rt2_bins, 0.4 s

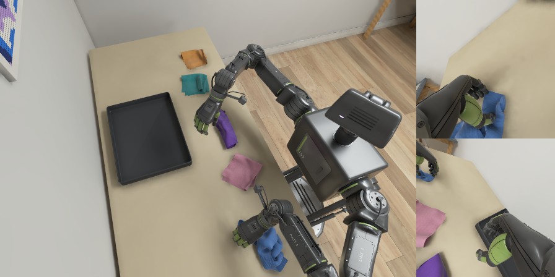R 410 -283 950, -1 0 -100, 87 49 0, 40, tips 15 19 124, 21 74 125, 4 74 125, -12 75 122, -27 77 110. L 411 130 799, -2 -1 -100, -99 -14 2, 44, tips 15 -17 125, 21 -76 126, 4 -77 125, -13 -78 122, -27 -79 109. Base. Camera 618 275 1835, -18 -49 -85, -94 33 0

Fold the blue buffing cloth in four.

0 128 128 128 128 128 128 150 128 128 128 128 128 128 128 128 128 128 128 128 128 128 128 128 128 124 128 128 128 138 128 128 128 128 128 128 128 128 128 128 128 128 128 128 128 128 128 128
